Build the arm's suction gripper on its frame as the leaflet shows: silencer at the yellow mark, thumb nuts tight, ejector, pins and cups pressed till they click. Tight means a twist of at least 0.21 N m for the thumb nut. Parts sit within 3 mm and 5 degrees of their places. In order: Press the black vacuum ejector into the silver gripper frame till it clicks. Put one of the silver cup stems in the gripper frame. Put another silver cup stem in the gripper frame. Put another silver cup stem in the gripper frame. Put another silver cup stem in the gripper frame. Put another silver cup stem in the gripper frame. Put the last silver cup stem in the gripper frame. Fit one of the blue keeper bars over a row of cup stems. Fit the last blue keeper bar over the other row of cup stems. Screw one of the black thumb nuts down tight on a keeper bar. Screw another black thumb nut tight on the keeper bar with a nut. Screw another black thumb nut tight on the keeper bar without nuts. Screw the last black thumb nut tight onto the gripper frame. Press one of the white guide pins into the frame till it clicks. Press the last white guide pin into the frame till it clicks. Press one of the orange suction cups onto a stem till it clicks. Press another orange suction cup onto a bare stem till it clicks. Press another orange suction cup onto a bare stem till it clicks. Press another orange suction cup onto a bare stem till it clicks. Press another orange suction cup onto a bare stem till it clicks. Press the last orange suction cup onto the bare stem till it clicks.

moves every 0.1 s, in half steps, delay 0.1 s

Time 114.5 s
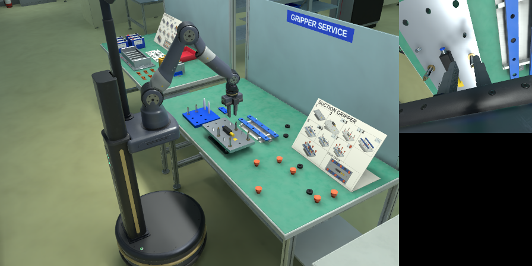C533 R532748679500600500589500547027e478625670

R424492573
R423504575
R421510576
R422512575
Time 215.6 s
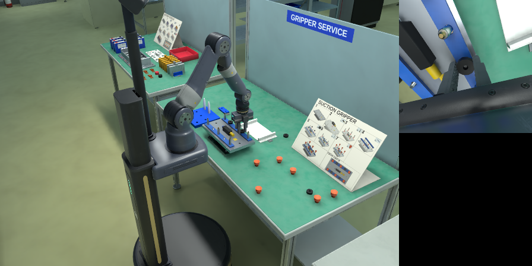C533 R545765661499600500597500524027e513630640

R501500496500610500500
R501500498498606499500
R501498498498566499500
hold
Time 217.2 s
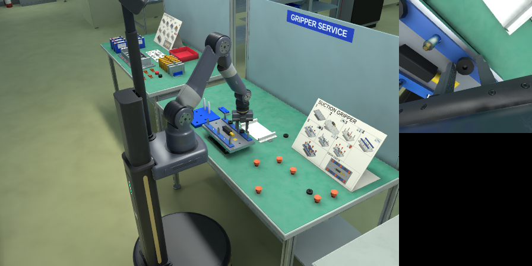C533 R545765661500600500600500497037e513630640

R499498497502388501500
R499500497500390500500
R500500500500388500500
R500500500500388500500
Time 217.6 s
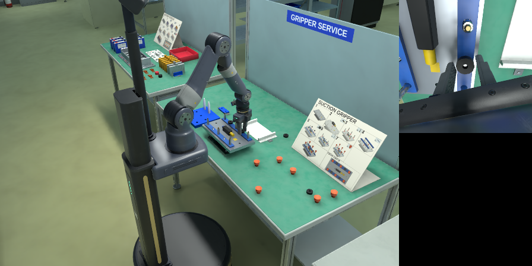C533 R545765661500600500560500580037e513630640

R499498497500388500500
R499498497500390500500
R498498499500390500500
R498500499500390500500
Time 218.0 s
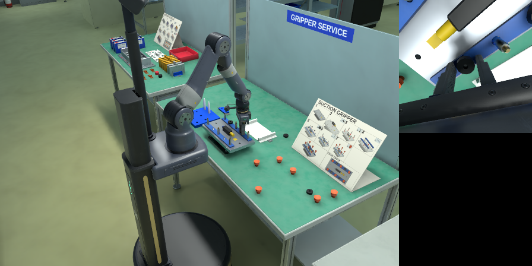C533 R545765661500600500489500599037e513630640

R499500497500388500500
R501498498500390500500
R501498498500392500500
R500498500500388500500
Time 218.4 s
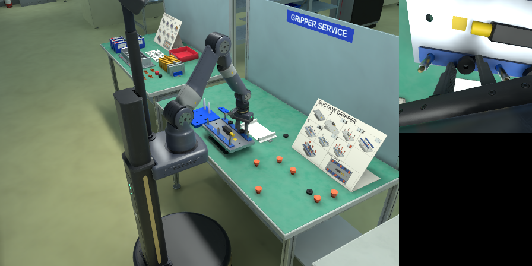C533 R545765661500600500413500550037e513630640

R498500499500388500500
R499500497500390500500
R499500497500390500500
R499498497500390500500
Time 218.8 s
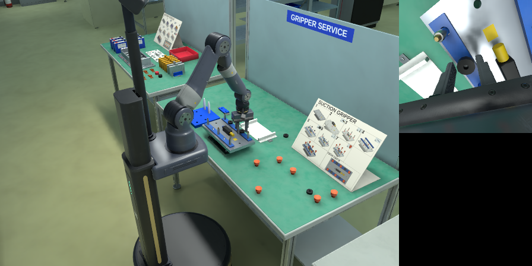C533 R545765661500600500406500467037e513630640

R498498499500390500500
R500498500500388500500
R501500498500390500500
R499500497500390500500
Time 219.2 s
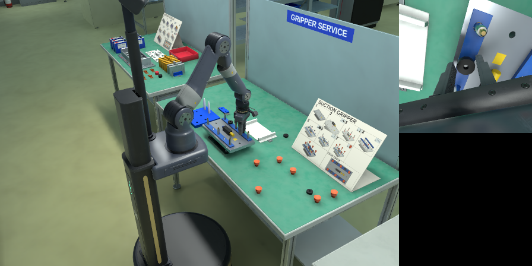C533 R545765661500600500453500412037e513630640

R499498497500414500500
R500498500502458501500
hold
R499500497500500500500
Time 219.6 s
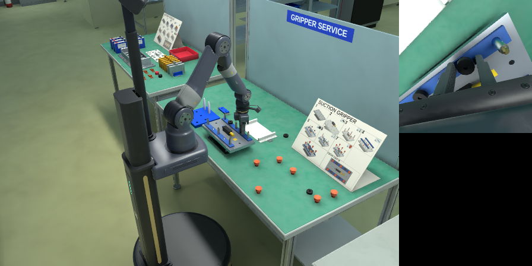C533 R545765661500600500511500401037e513630640

hold
hold
R500498500500500500463
hold
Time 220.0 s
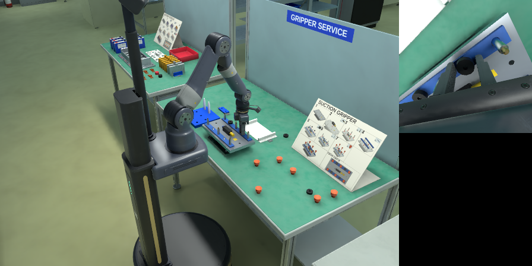C533 R545765661500600500511500401036e513630640

hold
R499500497
hold
hold
R499500497500526500500
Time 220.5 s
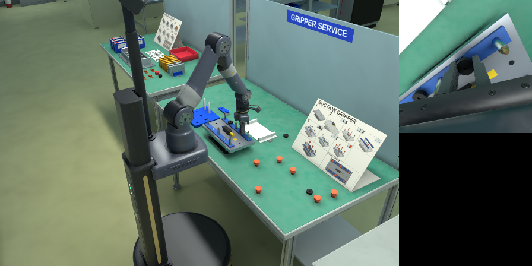C533 R545765661500600500511500401027e513630640

R499500497500570500500
R499500497500602500500
R498500499500610500500
R498500499500610500500
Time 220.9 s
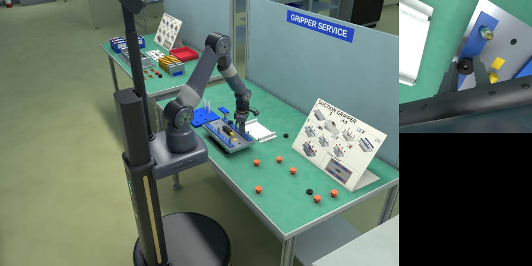C533 R545765661500600500465500406027e513630640

R498500499500610500500
R500500500500612500500
R500500500500612500500
R500500500500612500500
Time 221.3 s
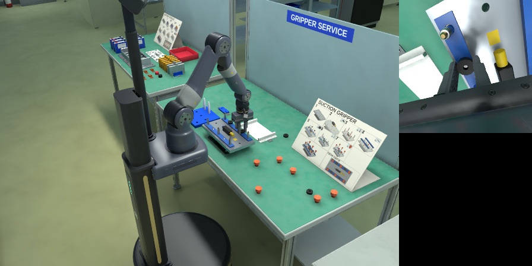C533 R545765661500600500404500473027e513630640

R500500500500612500500
R500500500500610500500
R502500501500612500500
R502500501500610500500
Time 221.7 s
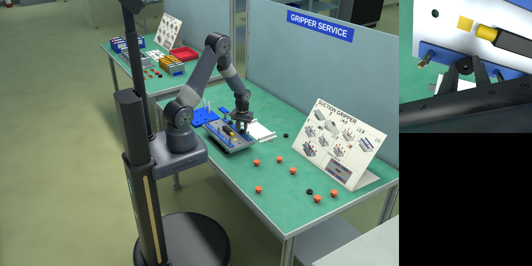C533 R545765661500600500416500554027e513630640

R502500501500612500500
R503500499502610501500
R503500499502610501500
R503500499500612500500
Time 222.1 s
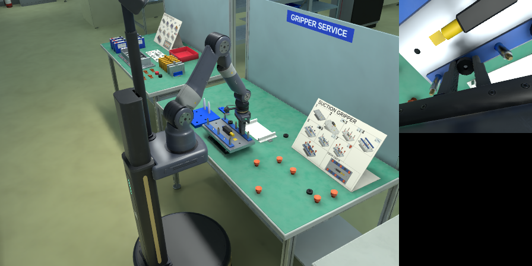C533 R544765661500600500475500597027e513630640

R503500499500612500500
R503500499500612500500
R503500499500610500500
R503500497501610498500
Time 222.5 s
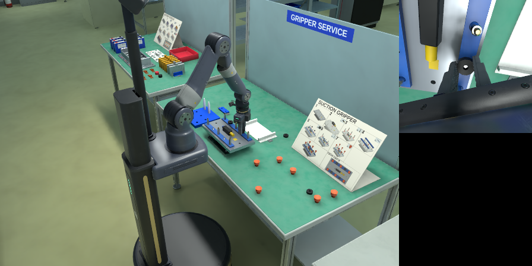C533 R544765661500600500556500583027e513630640

R503500497501612498500
R501500496500612500500
R501500496500610500500
R501500496500610500500
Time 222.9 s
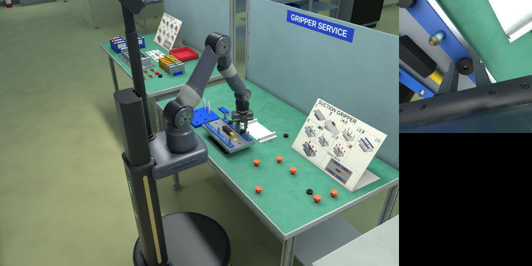C533 R545765662500600500600500504027e513630640

R501500496500612500500
R501500496500584500500
R499500496500542500500
hold
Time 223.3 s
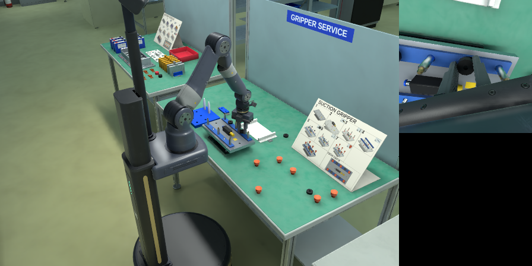C533 R545765661500600500579500438027e513630640

hold
R499500496500500500510
hold
hold
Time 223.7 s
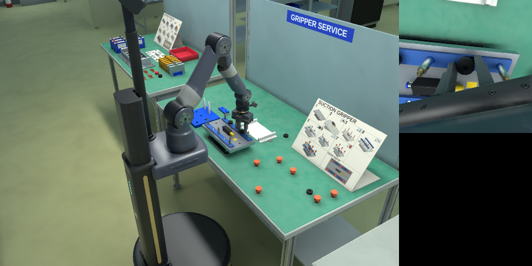C533 R545765661500600500577501437037e513630640

hold
R500498500500490500500
R500498500500452500500
R498498499500412500500
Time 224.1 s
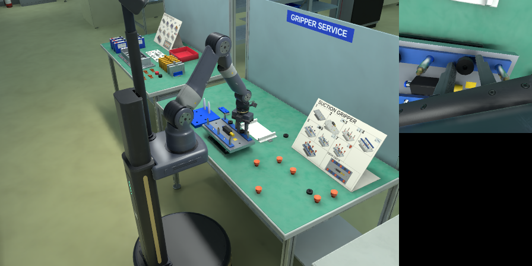C533 R545765661500600500579500439037e513630640

R499500497501394498500
R499500497501390498500
R501498498500388500500
R500498500500388500500
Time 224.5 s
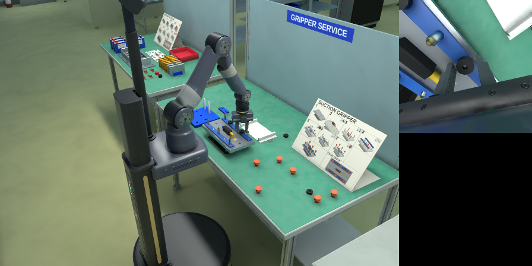C533 R545765661500600500600500509037e513630640

R498500499500392500500
R499500497500390500500
R499498497500390500500
R501498498500390500500
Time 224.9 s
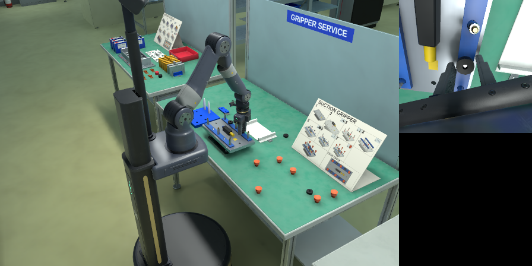C533 R545765661500600500550500586037e513630640

R500500500500388500500
R498500499500388500500
R499498497500388500500
R499498497500388500500
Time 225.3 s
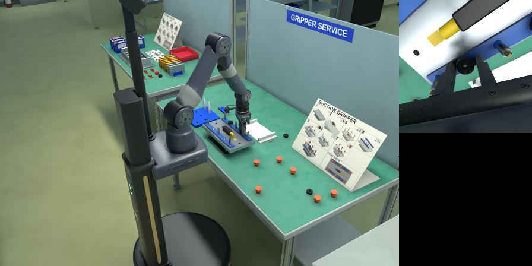C533 R545765661500600500469500595037e513630640

R501500498500390500500
R500500500500392500500
R498498499500390500500
R499498497500386500500
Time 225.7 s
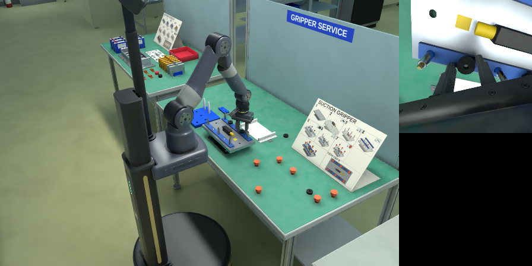C533 R545765661500600500409500541037e513630640

R499498497500386500500
R501500498500390500500
R500500500500388500500
R498500499500390500500
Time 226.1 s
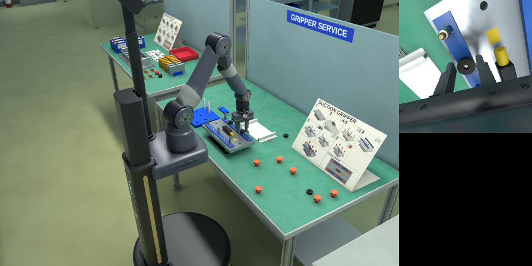C533 R545765661500600500410500457037e513630640

R499498497500390500500
R499498497500388500500
R501498498502390501500
R498500499502398501500
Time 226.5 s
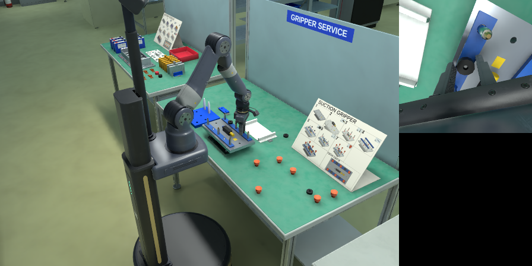C533 R545765661500600500472500404037e513630640

R499500497501436498500
R499498497501478498500
hold
R500500500500500500500
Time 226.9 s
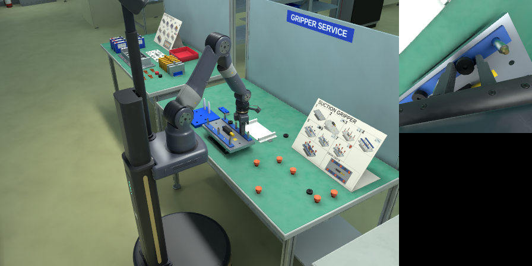C533 R545765661500600500511500401037e513630640

R500500500
R498498499500500500463
R499498497
hold
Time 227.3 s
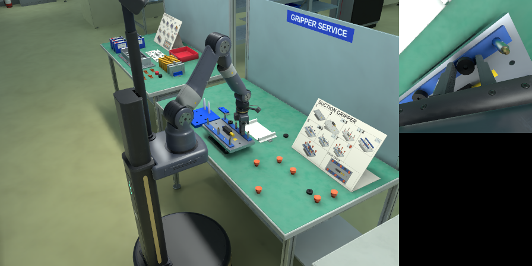C533 R545765661500600500511500401032e513630640

hold
hold
hold
R501500498500508500500
R501500498500546500500
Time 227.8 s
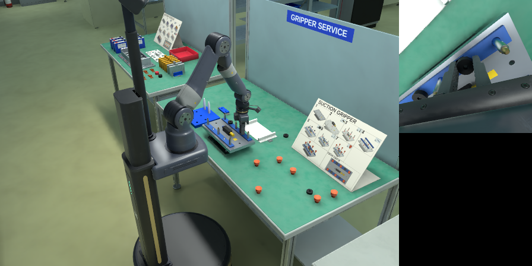C533 R545765661500600500511500401027e513630640

R501500498500586500500
R501500498500606500500
R501500498500608500500
R501500498500608500500
